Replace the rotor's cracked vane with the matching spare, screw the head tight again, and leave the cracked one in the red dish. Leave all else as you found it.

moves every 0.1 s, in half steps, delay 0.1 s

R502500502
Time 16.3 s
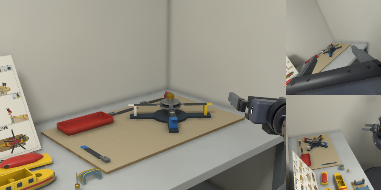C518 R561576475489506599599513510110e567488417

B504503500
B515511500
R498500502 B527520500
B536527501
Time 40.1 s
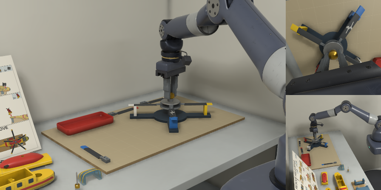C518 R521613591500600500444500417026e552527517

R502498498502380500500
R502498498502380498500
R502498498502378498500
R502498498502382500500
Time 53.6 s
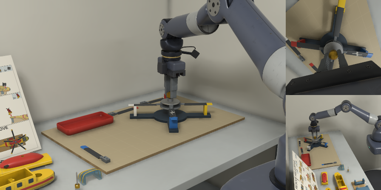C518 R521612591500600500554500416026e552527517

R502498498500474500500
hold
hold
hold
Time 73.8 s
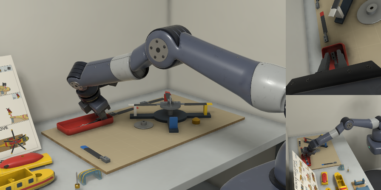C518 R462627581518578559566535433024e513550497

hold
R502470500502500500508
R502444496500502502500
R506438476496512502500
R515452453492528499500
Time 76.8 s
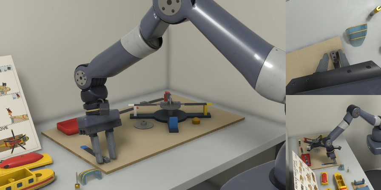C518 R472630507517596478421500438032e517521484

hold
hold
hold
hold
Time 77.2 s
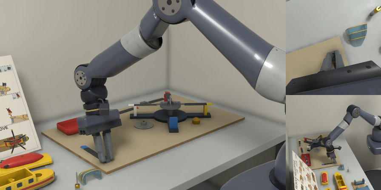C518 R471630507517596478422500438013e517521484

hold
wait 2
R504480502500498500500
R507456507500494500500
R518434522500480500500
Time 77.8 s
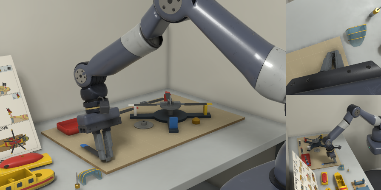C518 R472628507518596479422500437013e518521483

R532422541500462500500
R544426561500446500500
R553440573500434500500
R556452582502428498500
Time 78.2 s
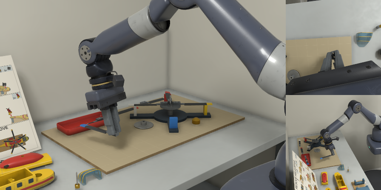C518 R479613517523596485446500416013e523513483

R555464580502428498500
R555470580502428500500
R556476582502428500500
R553480579502428498500
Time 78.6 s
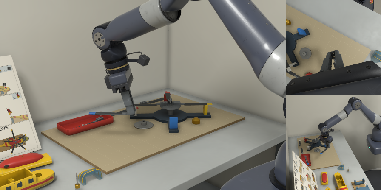C518 R491605535527596499497500400013e530509486

R553484579500428498500
R552488581500426500500
R551490579502428500500
R551492579502428500500
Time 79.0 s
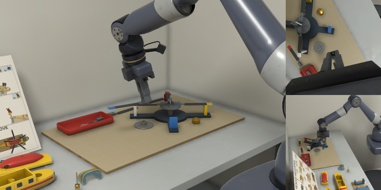C518 R501602553524596513550500413013e537506490

R551496579500428500500
R552498581502426500500
R551502577502428500500
R549508575502428500500
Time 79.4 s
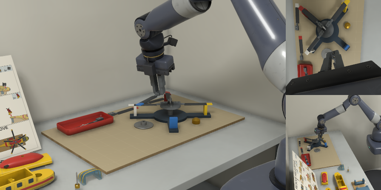C518 R512602570513596524588500452013e545505495

R545514573502432500500
R538522560502444500500
R526532541500460500500
R514546519500478500500
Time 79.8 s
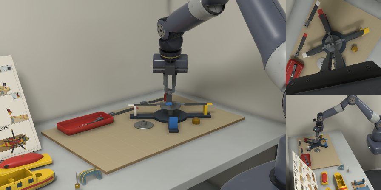C518 R521606585501596528600500495013e552507502

R506552505
R500532498
hold
hold
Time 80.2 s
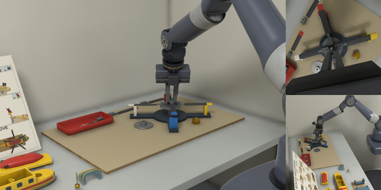C518 R522615586500596528600500501013e552512506

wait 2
R500500498
hold
R500502498
R500506498500498500500
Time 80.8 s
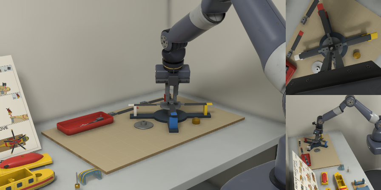C518 R522615586500596528600500501013e552512506

R500510498
R502510498
R502510498
R502508498
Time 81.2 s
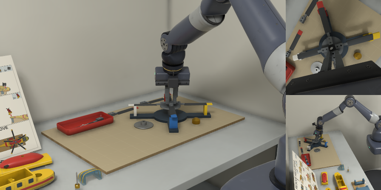C518 R521617586500596527600500502013e552513507

R502512498
R500510498
R500506498
hold
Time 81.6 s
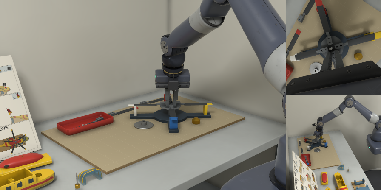C518 R522619586500596527600500502013e551514508

hold
R500498500
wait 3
R502498498500500500511
hold
hold
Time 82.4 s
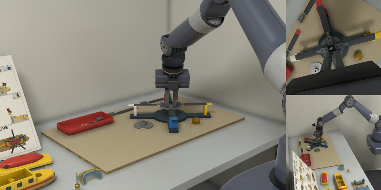C518 R521619586500596527600500502018e551514508

hold
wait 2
R500480498502500500512
R498464498
R487466491508502501500
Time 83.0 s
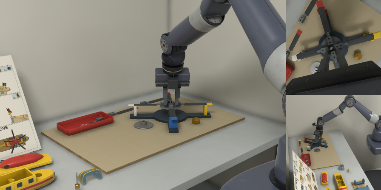C518 R521616586500596528600500502031e552513507

R473480485516504500500
R460490478526508499500
R452496473530510499500
R447500469534508499500
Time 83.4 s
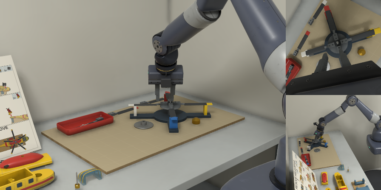C518 R515613583502591542600499497036e549509502

R447506467534508499500
R445514467532508499500
R449522471532508499500
R460534478526506499500
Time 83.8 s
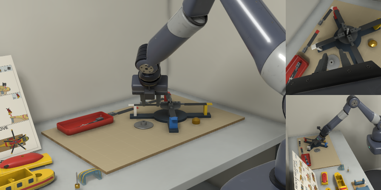C518 R503615576506578562600500491036e539509495

R477540486516504500500
R493526493
hold
hold
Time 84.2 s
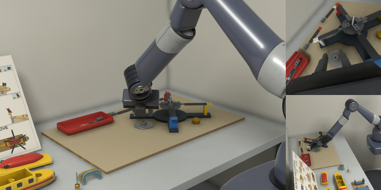C518 R498621573508571570599500489036e531515494

R504514500
R504528502
R504532502
R502526500
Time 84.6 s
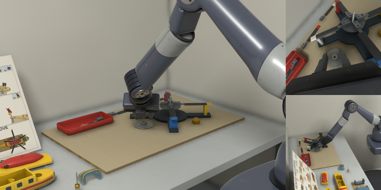C518 R498625574508571570599500489036e530517495

R502514498
hold
hold
R502498498500500500464
hold
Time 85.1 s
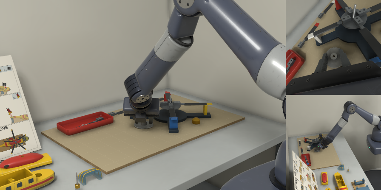C518 R498628574508571570599500489036e529519496

hold
hold
hold
hold
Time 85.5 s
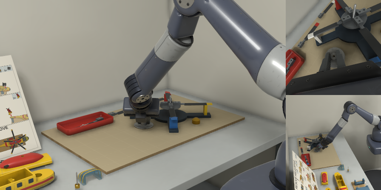C518 R498628574508571570599500489018e529519496

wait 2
R504478500
R506454503
R517428512
R530412523
R549412537
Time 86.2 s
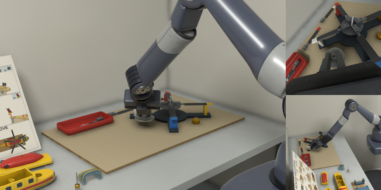C518 R500620575508571570599500489018e533514494

R566430549
R577454560
R580476564502500500500
R562504546
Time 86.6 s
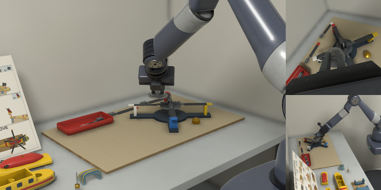C518 R513605585508571570599500489018e544505495

R538518528
R517514512
R506504503
hold
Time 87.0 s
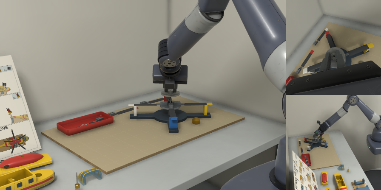C518 R522607593508571570599500489018e548507499

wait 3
R502498500
R502500500
R502504500
R502508498
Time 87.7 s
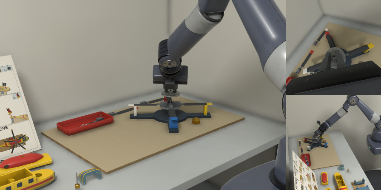C518 R522607593508571570599500489018e548507500

R502508498
R500508498
R500508498
R502508498
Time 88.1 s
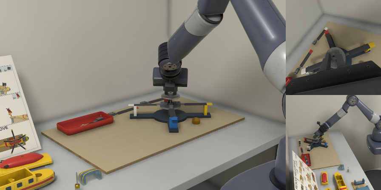C518 R522610593508571570599500489018e548508500

R502508498
R502510500
R502508500
R502508498
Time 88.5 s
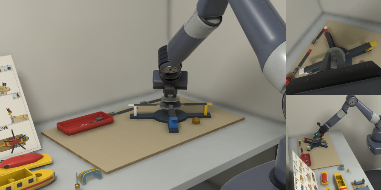C518 R522612593508571570599500489018e547509501

R502508498
R500510498
R500508498
R502508498
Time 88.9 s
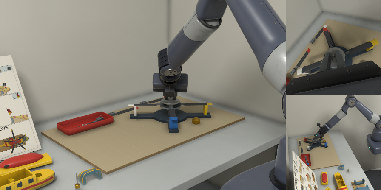C518 R522614593508571570599500489018e547511502

hold
R502498498
hold
hold
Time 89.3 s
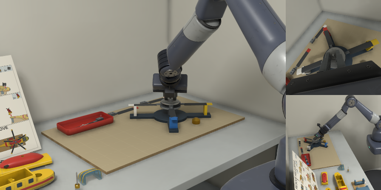C518 R522614593508571570599500489018e546511502

hold
hold
hold
R502498500500500500511
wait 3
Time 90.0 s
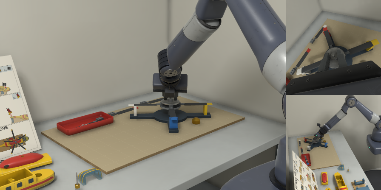C518 R522614593508571570599500489029e547511502

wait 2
R502478498500500500513
R504458496498502500500
R513458491490510501500
R526472484480520504500
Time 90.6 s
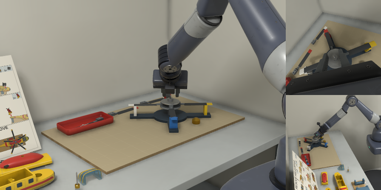C518 R522610593508571570599500488038e548508501

R543488472463534510500
R552500461450544515500
R555516453446548523500
R555528451445552529500
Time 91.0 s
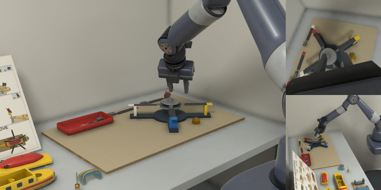C518 R530607587517587547594501466042e552506500

R553544453449550531500
R544560460455546532500
R531564473470532523500
R515556485487514511500
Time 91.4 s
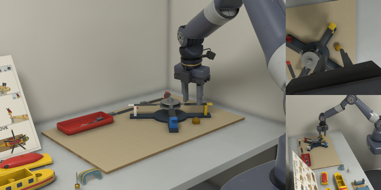C518 R540616578505600507575501434042e560510508

R507534493496506504500
hold
hold
hold
